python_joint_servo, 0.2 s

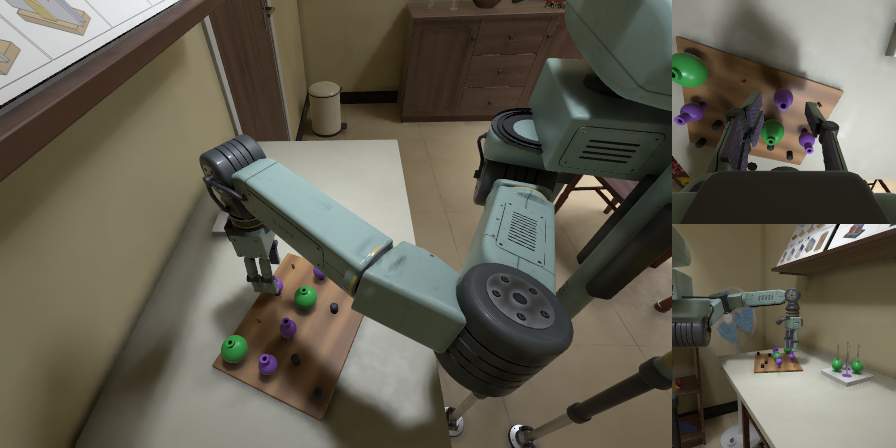R joints -84 102 81 109 76 95 143, 634 217 90, 0 0 -100, 17 -98 0, 55. Torso joints 600. Base. Camera 392 511 583, 22 -65 -72, -96 -28 -4
arm.servo_j([-1.466, 1.775, 1.408, 1.900, 1.324, 1.655, 2.504])
arm.gripper.move(0.055)
torso.move(0.600)
base.move(0.000, 0.000, 0.000)

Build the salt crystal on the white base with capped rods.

arm.servo_j([-1.464, 1.774, 1.411, 1.901, 1.327, 1.653, 2.503])
